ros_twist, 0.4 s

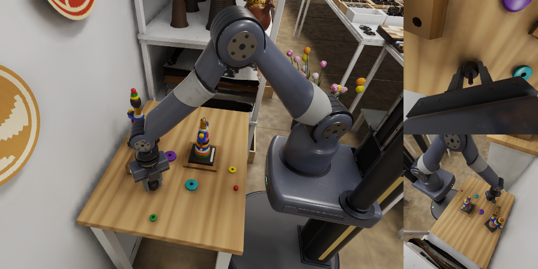R 540 157 20, 0 0 -100, -76 -65 0, 34. Base. Camera 310 577 677, 12 -72 -68, -98 -19 2

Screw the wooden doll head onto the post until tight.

twist: {linear: {x: -0.020, y: -0.027, z: 0.101}, angular: {x: 0.00, y: 0.00, z: 0.07}}
gripper: {position: 0.025}
cmd_vel: {linear: {x: 0.000, y: 0.000}, angular: {z: 0.000}}
